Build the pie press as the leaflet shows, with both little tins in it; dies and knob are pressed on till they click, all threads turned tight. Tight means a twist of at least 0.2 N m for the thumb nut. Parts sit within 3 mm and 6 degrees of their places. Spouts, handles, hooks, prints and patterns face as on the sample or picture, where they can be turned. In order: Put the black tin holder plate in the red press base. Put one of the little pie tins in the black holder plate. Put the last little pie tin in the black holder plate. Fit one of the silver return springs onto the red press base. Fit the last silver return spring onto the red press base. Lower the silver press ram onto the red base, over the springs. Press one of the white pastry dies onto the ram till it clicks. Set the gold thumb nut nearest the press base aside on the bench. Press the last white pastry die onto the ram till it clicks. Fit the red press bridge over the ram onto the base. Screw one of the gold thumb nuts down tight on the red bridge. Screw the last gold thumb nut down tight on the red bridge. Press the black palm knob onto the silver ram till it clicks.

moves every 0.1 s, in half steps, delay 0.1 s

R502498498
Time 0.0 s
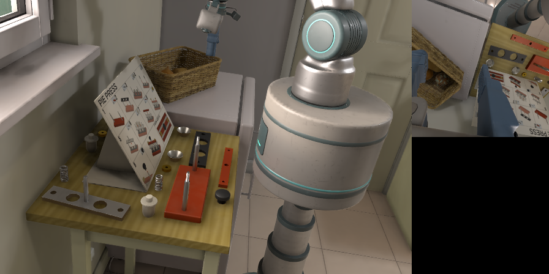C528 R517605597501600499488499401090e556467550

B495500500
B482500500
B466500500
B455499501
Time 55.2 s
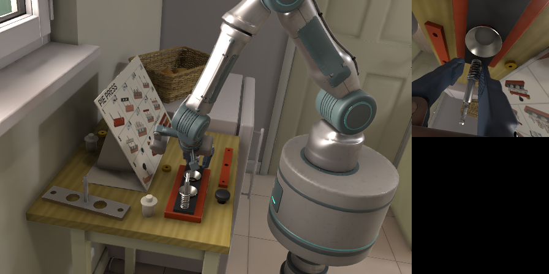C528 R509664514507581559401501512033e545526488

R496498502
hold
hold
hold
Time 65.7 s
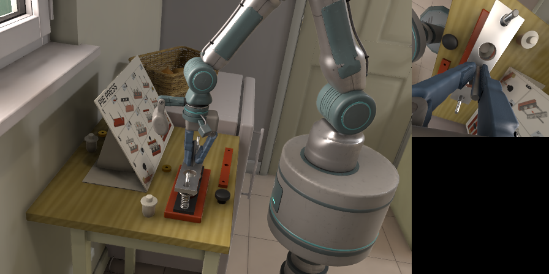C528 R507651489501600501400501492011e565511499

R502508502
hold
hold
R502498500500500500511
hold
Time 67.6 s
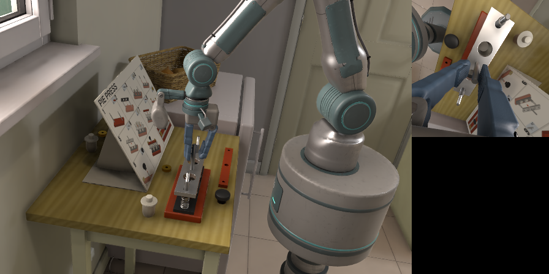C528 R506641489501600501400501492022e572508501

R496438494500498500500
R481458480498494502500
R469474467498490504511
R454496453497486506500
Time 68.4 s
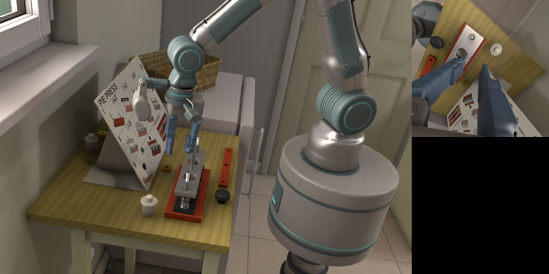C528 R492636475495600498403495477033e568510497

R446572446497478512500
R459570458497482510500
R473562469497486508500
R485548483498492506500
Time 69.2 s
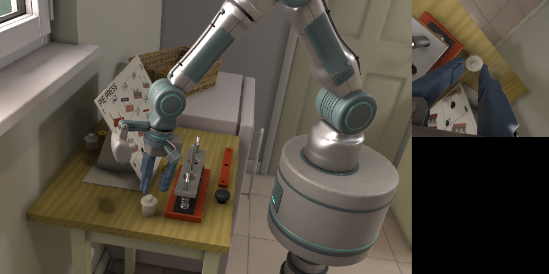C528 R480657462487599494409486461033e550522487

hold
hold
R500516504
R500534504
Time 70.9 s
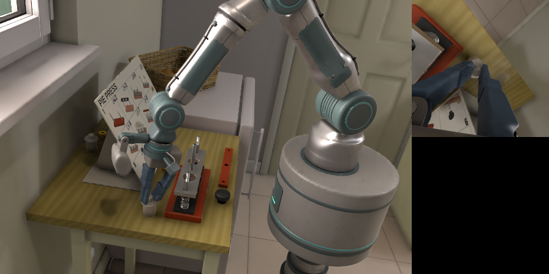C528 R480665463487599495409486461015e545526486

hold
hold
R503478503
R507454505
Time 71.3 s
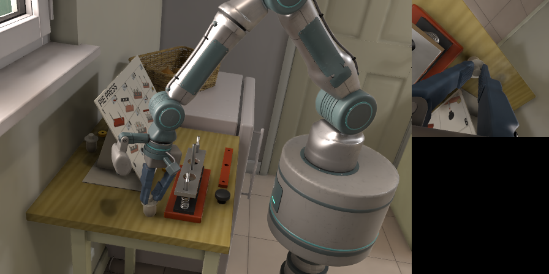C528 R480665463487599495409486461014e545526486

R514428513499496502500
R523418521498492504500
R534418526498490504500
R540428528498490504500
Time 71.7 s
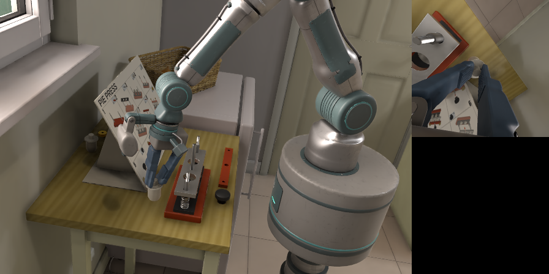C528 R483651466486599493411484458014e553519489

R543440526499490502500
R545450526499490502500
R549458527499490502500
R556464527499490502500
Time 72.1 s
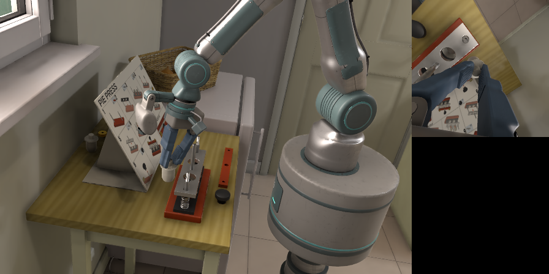C528 R492640471484598491415482452014e567511495

R562476530499492502500
R561492531499492502500
R544508523500494500500
R525516514
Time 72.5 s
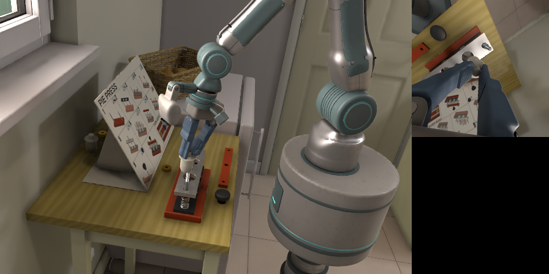C528 R504637477483598489418480447014e579505500

R510512507
hold
hold
hold
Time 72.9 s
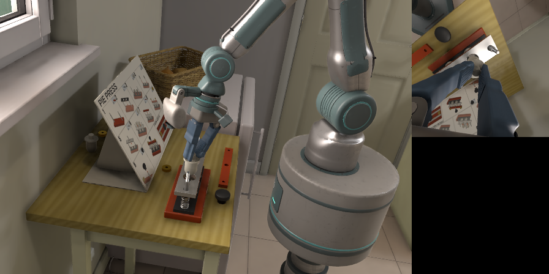C528 R505639478484598489418480446014e579505500

R502514501499498502500
R502530501
R502540501
R502538501
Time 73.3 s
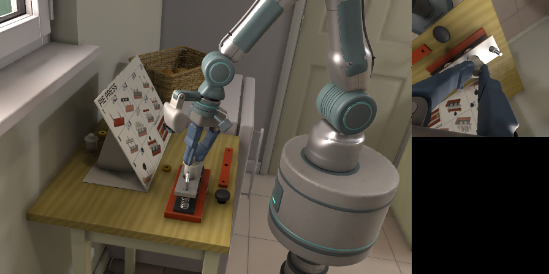C528 R505643478483598489419480445014e577506500

R502536501
R503534502
R502528501
R502520501
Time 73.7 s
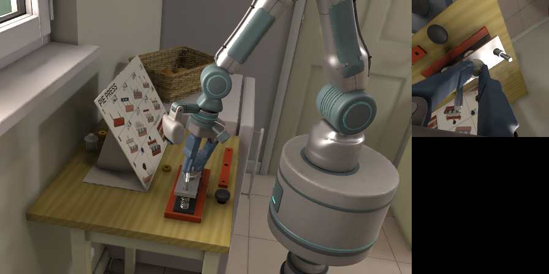C528 R505651478483598489419480445014e570509498

R502516501
R502514501
R500516500
R500522500
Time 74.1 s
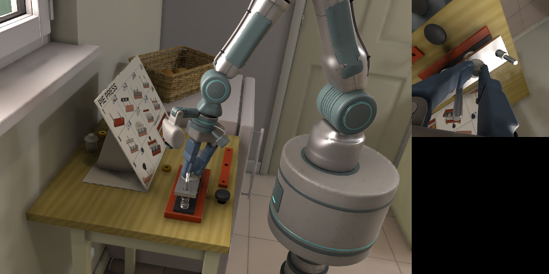C528 R505653478483598489419479445014e567510497

R500526500
R500530500
R500532500
R500530500
R501520498
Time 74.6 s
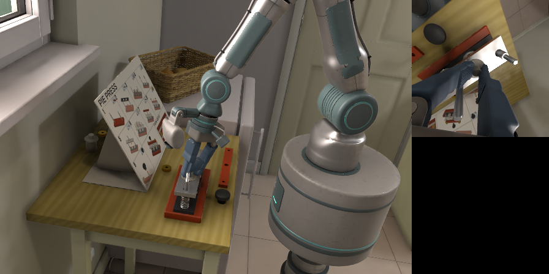C528 R505653478482598488419479446014e566510497

R503508499
R503500499
R503494502
R503490502
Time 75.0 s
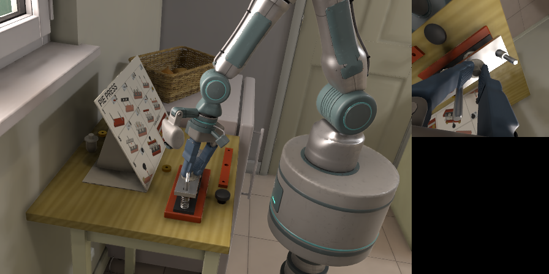C528 R505653478483598489419480445014e567510497

R504488501
R503490499
hold
hold
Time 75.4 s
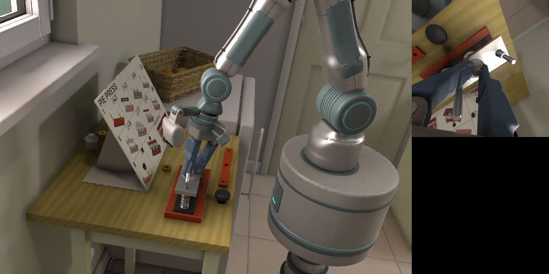C528 R505652478483598489419479445014e568510498

hold
R502500501
R502504501
R502504501
R503500502500500500512
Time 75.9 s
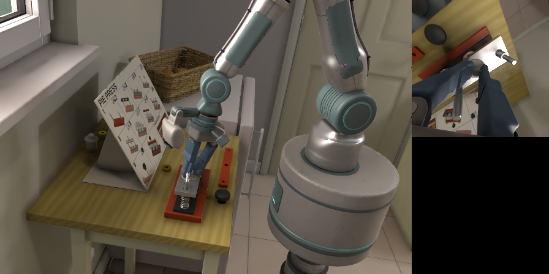C528 R505653478483598489419480445014e568510497

R503498502
hold
hold
R502498501
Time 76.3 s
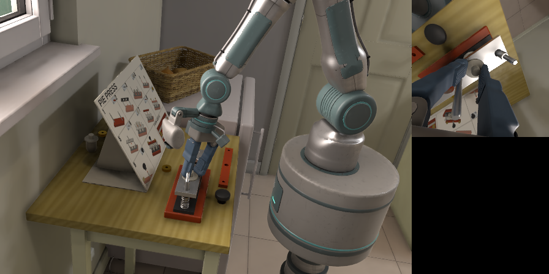C528 R505653478483598489419480445026e568510497

R500498500
R498498499
R498498499
hold
R500498500
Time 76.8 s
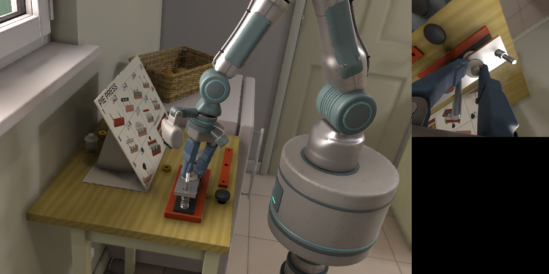C528 R505653478483598489419480445027e567510497

hold
R500494500
R502478501
R503460499
R507448493500498500500
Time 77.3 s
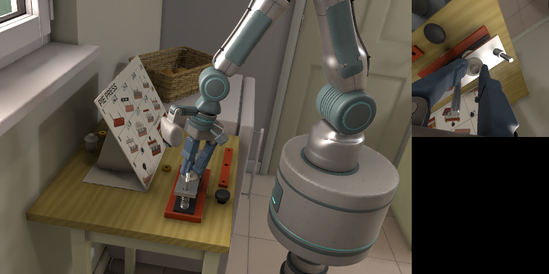C528 R504650477483598489419480445026e568510498

R507444486501496498500
R505440482503492495500
R500436483505490493500
R496440492505484494500
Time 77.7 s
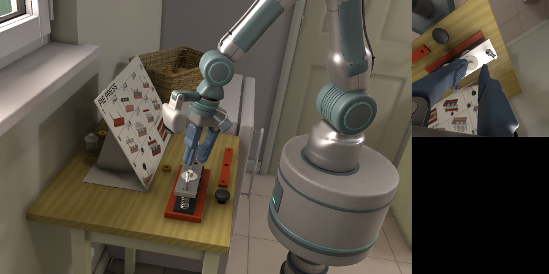C528 R505639474485598490420482442026e577506499

R491446506505480494500
R483456525505474491500
R477468541504470490514
R472492561504464490500
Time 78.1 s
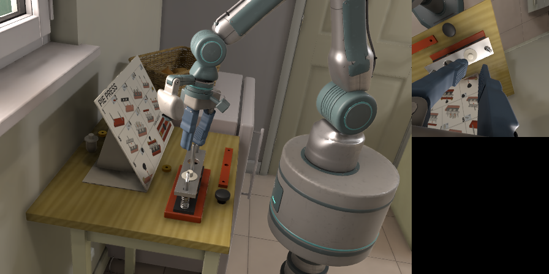C528 R502629477492599491430488430026e580505500

R469514575503460492500
R468544588501456492500
R470568589500454493500
R473588588499456494500
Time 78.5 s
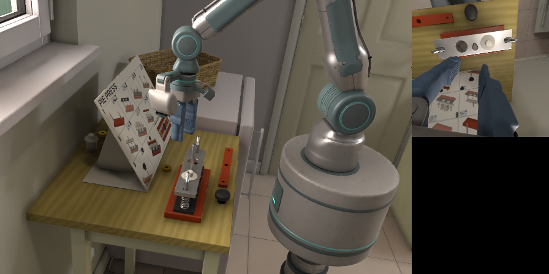C528 R496634492502600491452493413040e570508503

R476594583497458495500
R482594574496464495500
R487590560497470497500
R492580543500478498500
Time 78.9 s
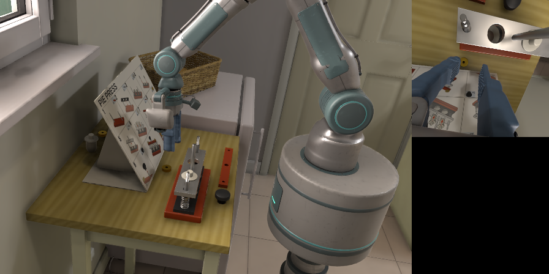C528 R491653508509599489478491403040e552518510

R495566529500484500500
R499550518
R499534510500496502500
R500516502
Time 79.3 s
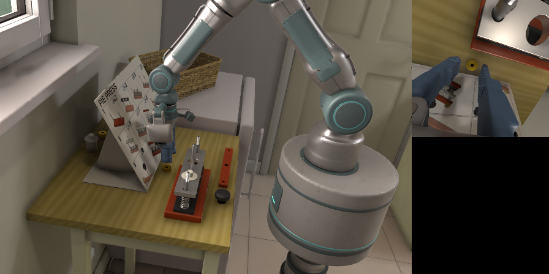C528 R490666514511599489487490401040e542526515

R502504500500500500500
R502498500
hold
R502500500
R504518498
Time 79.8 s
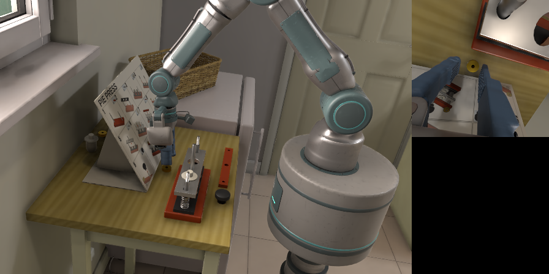C528 R490668514511599489487490401040e540528515

R506534495
R504540496
R502532498
R502516502
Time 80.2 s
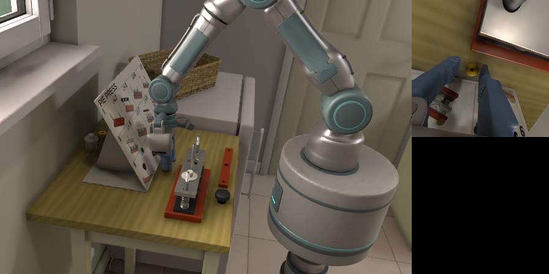C528 R490674513511599489487490401040e537531515

R503504506
hold
hold
R502498500
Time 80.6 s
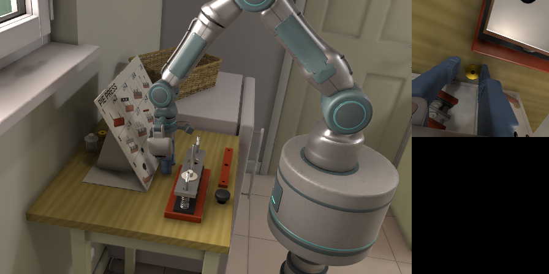C528 R490676514511599489487490401040e536532515

R502498500500500500478
hold
hold
hold
hold
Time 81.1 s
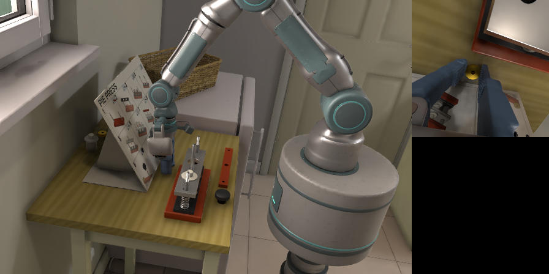C528 R490676514511599489487490401027e536533515

hold
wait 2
R502478498
R501458492500504500500
R495438472500512498500
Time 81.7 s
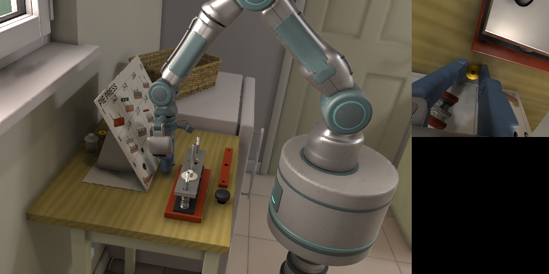C528 R490674514511599489487490401027e536532515

R490434447502522496500
R479442414501536496500
R477456392502546498500
R472476381499552498500
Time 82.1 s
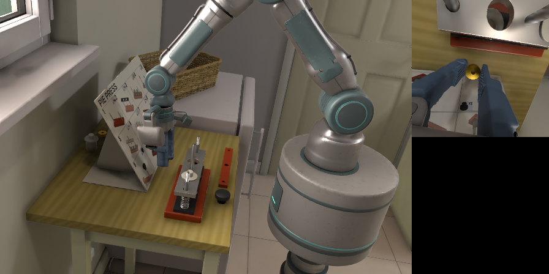C528 R487662501511599488468492406027e542526510

R467490380500552500500
R462510383499552503500
R458524390498552504500
R456536406498546504500
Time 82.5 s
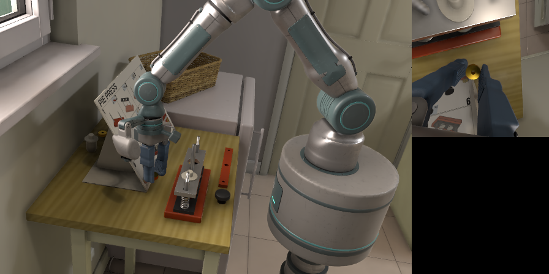C528 R480662477506599487437494423027e541527498

R460542424498540504500
R468544444497530506500
R476544461496522505500
R486538479498512503500
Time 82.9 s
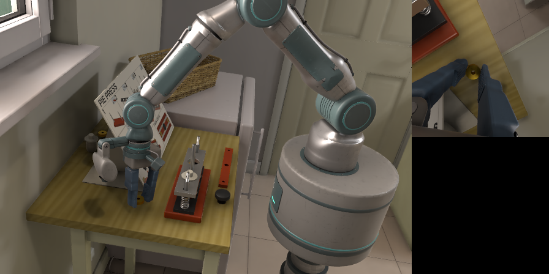C528 R472671462500599485419492442027e535535489

R494530491499506502500
R500516497
hold
hold
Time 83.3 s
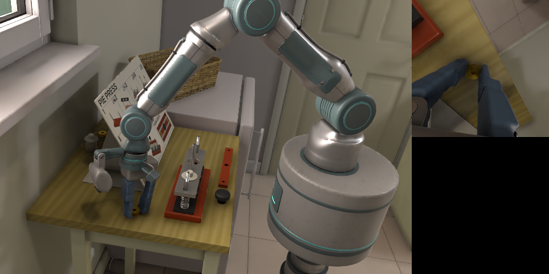C528 R470676460499599485417490445027e532540486

hold
R503498502500500500512
hold
hold
hold
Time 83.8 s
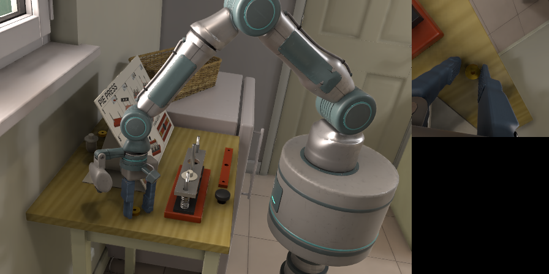C528 R471676460499599485417490445039e532540486

R499496502
R497496501
R497496498
hold
hold
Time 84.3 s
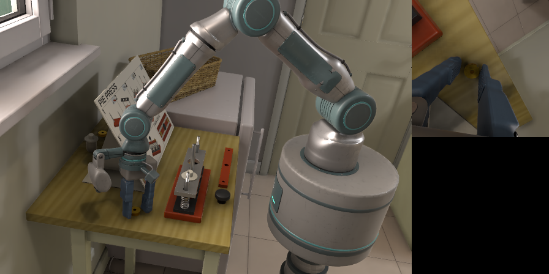C528 R470676460499599485417491445039e532540486

hold
R502476504
R502456504501502498500
R500442510510506492500
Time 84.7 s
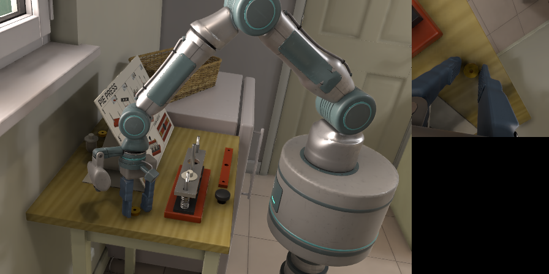C528 R470674460499599485417491445039e532540486

R499446516518512484500
R495456523528518480500
R497468528532520478500
R499480531535520478500
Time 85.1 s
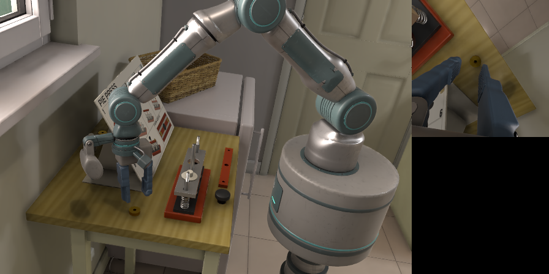C528 R469664463509600499412507453039e534538486

R500484531536520478496
R499488530538520480500
R499488530538520481500
R502492530539520482500
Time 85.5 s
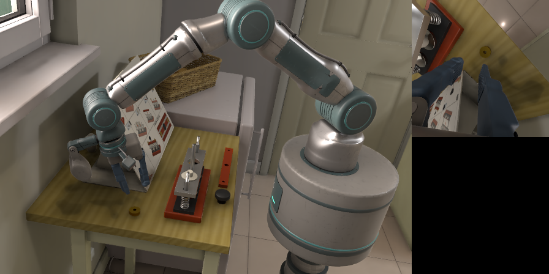C528 R468661469525594521409531471035e529546481

R502494532537518483500
R502498534538516484500
R503502536539516486500
R503508536536514489500
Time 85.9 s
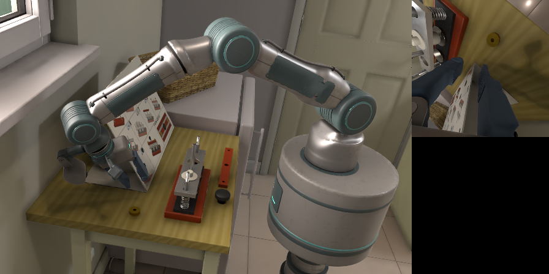C528 R468661475540582541411546493035e522560477

R505516532531512491500
R505522524520506494500
R505524515511502496500
hold
